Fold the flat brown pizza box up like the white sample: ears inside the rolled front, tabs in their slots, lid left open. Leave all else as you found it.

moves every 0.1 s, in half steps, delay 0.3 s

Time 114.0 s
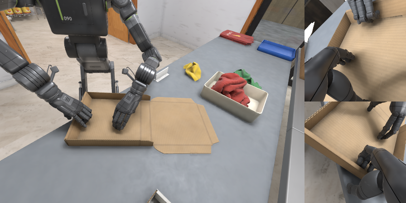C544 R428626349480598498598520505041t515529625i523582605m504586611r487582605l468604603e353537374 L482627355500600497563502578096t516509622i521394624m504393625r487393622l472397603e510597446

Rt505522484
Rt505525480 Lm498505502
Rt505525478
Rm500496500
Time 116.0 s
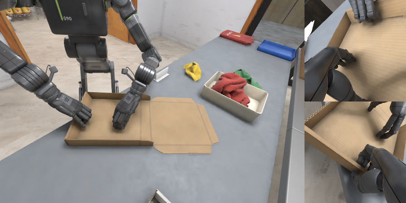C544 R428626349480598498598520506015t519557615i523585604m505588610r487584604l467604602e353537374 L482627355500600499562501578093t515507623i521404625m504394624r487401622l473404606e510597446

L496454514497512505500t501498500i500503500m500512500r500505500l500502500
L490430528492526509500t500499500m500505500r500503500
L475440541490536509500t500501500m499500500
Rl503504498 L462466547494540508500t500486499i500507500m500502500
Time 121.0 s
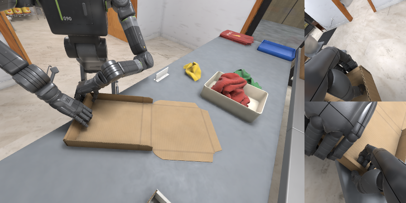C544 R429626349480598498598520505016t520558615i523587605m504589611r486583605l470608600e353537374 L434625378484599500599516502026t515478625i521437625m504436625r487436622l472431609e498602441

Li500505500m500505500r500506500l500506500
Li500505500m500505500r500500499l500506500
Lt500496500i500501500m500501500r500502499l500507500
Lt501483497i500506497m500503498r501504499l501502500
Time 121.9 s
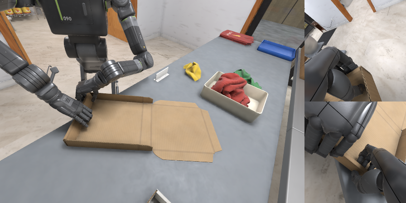C544 R429626349480598498598520505015t520558615i523587605m504589611r486583605l470608600e354537374 L434624378485599500599515502016t515476624i521445625m504444625r488443622l472441610e498602441

Rt504519483 Lt503467487i498518492m500511496l501505498
Rt504514487i500495500r500495500 Li500517493m500509497r500501500l500502499
Rt505514487
Rt505513488 Lt502484495i500508497m500504498l500501500
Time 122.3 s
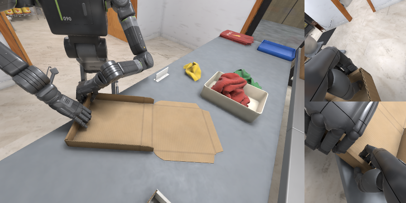C544 R428627348479598499598521505005t519565609i523585605m505585611r486582605l470608600e353538374 L434625378485599500599515502004t515469623i519450623m505449623r488447620l473445609e498602441

Lt500499500i498500499m500499499l500499500
Lt500500499i498498499m500498499r500499500
Lt500501499i499498499m500498499r500498500l500498500
Lt500501499i499498500m500498500r500497500l500497500
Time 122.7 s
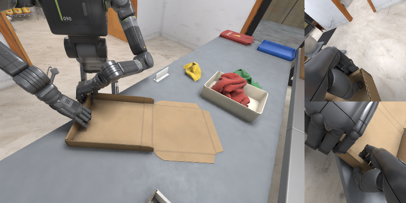C544 R428627348479598499598521505005t520565609i523584605m505585611r486581605l470608600e354538374 L434625378484599500599516502005t515470624i520451624m504449624r488447620l473446609e498602441

Lt500501500i499497500m500497500r500496500l500497500
Lt500507500i500487501m500487501r500491500l500491500
Lt500512501i501481501m500484501r500486501l498484501
Lt500516501i502478501m500481501r500481501l499484501
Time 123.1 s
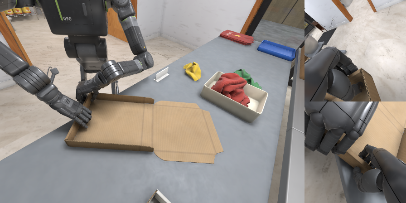C544 R428627348478598499597522505005t520565609i523585605m505585611r486581605l470608600e354538374 L434625378484599500599516502010t515472623i519448624m504447624r488445620l473443609e498602441

Lt500514501i502480501m500481501r499480501l500485501
Lt500508501l501489500
Lt500502500l501491499
Ll500494499
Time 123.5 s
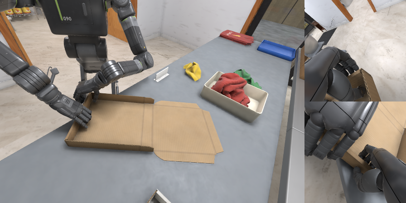C544 R428627348478598499597522505005t520565609i523585605m505585611r486581605l470608600e354538374 L434625378484599500599516502043t515485624i520427625m504428625r488427622l472426610e498602441

Lm500499500r500499500
hold
hold
hold
hold
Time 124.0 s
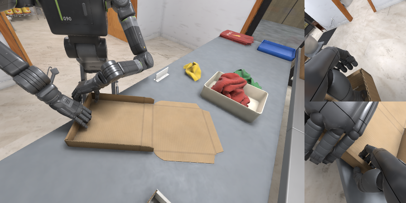C544 R428627348478598499597522505005t520565609i523585605m505585611r486581605l470608600e354538374 L434625378484599500599516502057t515490624i521417625m504417625r487417622l472415609e498602441

Rt495478513i500499500m500499500r500499500
Rt498473513m500499500
Rt500469513i500501500
Rt500477506i500501500m500501500r500501500
Rt497480502
Rt496483500
Rt497489499
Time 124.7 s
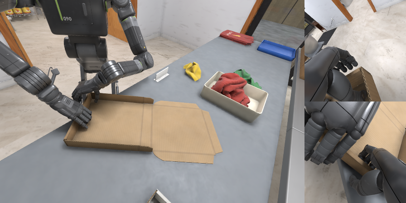C544 R428628349478597499597522505028t518541622i523584605m505584611r486580605l470608600e354538374 L434625378484599500599516503057t515490624i521417625m504417625r487417622l472415609e498602441

Rt498495500
Rt499499500
hold
hold
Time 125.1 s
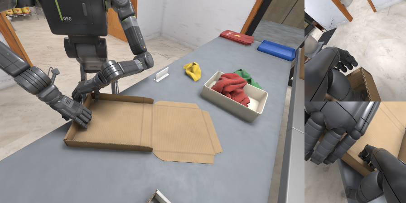C544 R428628349477597499597523505050t515520623i523585605m505585611r486581605l470608600e354538374 L434625378484599500599516502057t515490624i521417625m504417625r487417622l472415609e498602441

Rt500501501
hold
R497496505
R496496507
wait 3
R507490502500508500500 L503470497
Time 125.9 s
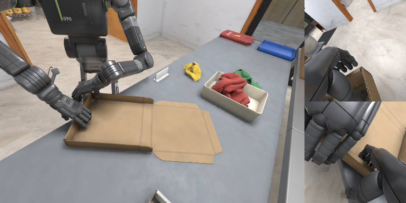C544 R428628349477597499597523505050t515520624i523585605m505585611r486581605l470608600e354537374 L434625378484599500599516503057t515490624i521417625m504417625r487417622l472415609e498602441

R515480502500514500500 L508442491
R515466502501512502500 L515428489
R509460501500506506500 L527438492500496500500
R502454501500502506500 L551458495501484502500
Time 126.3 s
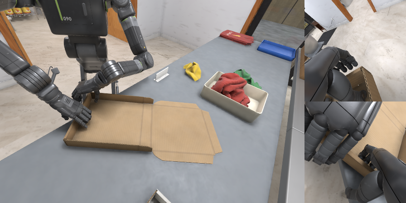C544 R428628349477597500597523503050t515520624i523585605m505585611r486581605l470608600e354536374 L434623378484599500599516503057t515490624i521417625m504417625r487417622l472415609e498602440

R499452502500502508500 L575478498499470504500
R490456503500500508500 L590490502499462504500
R480462504500500506500 L594494500499462502500
R468478504499500504500 L596494500499462502500
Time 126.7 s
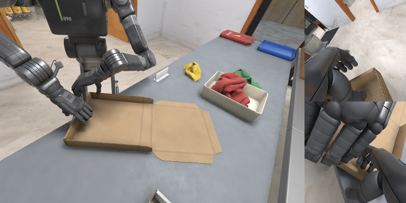C544 R430620349474597501597526498050t515520624i523585605m505585611r486581605l470608600e357530375 L440611375484599499598516507057t515490624i521417625m504417625r487417622l472415609e502597438

R459494502501500504500 L596494498499462502500
R465510502 L596494500499462502500e533494559
R480520502 L588494500499464502500
R492522502 L557496501501476502500
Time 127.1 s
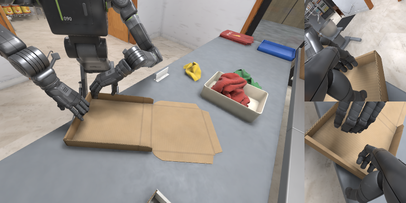C544 R427613350470595501595530497050t515520624i523585605m505585611r486581605l470608600e355524375 L459610375482598494593519532057t515490624i521417625m504417625r487417622l472415609e512597450

R496518501 L523498501500490500500
R496518501
R494522502501500502500 L496498499
R494528502
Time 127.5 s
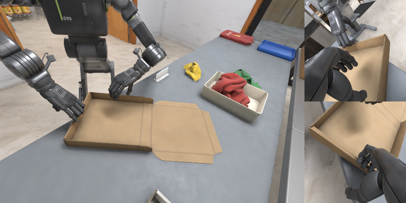C544 R422616350469595501595531498050t515520624i523585605m505584611r486581605l470608600e352525375 L476609375482598489583521552057t515490624i521417625m504417625r487417622l472415609e518596461

R492530502
R492530502
hold
R488526502
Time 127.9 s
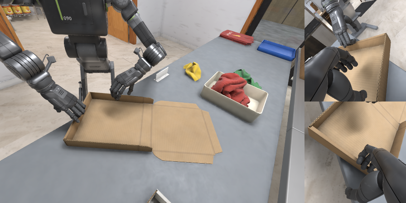C544 R423617350472596500596528498048t515520624i523585605m505581608r486581605l470608600e352527375 L476609375482598489582521553057t515490624i521417625m504417625r487417622l472415609e518595461

hold
hold
hold
hold
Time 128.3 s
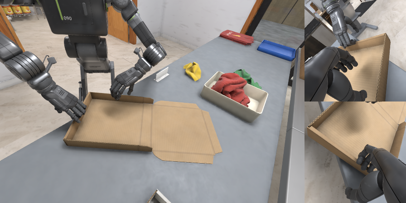C544 R424618349473596500596527498047t515520625i523585605m505579607r486581605l470608600e352527375 L476609375482598489582521553057t515490624i521417625m504417625r487417622l472415609e518595461

L496500495
hold
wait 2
R488500502502500508500 L521498502500492500500
R490478503504502505500 L544500507500482500500
